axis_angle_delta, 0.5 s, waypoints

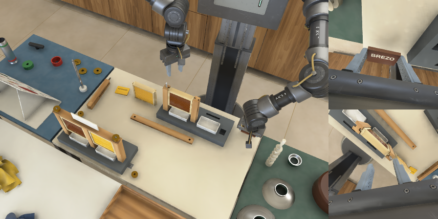R 426 -173 329, 0 0 -100, 75 -66 0, 44. L 423 200 61, -38 5 -92, -12 -99 0, 69. Base. Camera 1203 95 1210, -54 -22 -82, -36 93 -1

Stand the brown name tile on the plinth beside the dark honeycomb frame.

right position: -0.1 0.0 0.0; rotation: 0.10 -0.90 0.42 0.1
left position: 0.0 0.6 3.5; rotation: -0.20 -0.98 0.01 3.6; gripper: 6.3
base: 0.0 0.0 0.0
